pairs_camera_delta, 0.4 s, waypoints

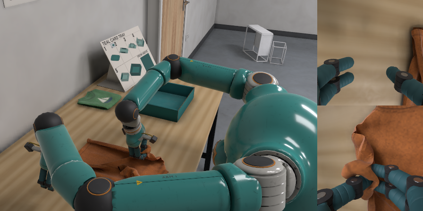R -60 173 1099, 17 66 73, -39 73 -56, 0, tips 0 -5 141, 12 7 145, -12 8 145. L -317 221 920, -15 72 68, 29 -63 72, 43, tips 0 31 146, 12 -30 147, -12 -30 147. Base. Camera 1548, 3 -87 -48

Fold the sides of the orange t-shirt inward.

R: position x=-7 y=+21 z=-12 rotation rx=+4.8 ry=+6.9 rz=+2.4 thumb thumb_x=+0 thumb_y=+21 thumb_z=-13 index index_x=+0 index_y=-19 index_z=-9 middle middle_x=+0 middle_y=-20 middle_z=-10 | L: position x=+0 y=-1 z=-1 rotation rx=+0.1 ry=+0.0 rz=+0.0 grip=-1 thumb thumb_x=+0 thumb_y=+0 thumb_z=+0 index index_x=+0 index_y=+0 index_z=+0 middle middle_x=+0 middle_y=+0 middle_z=+0 | base forward=+0 left=+0 turn_left=+0.0
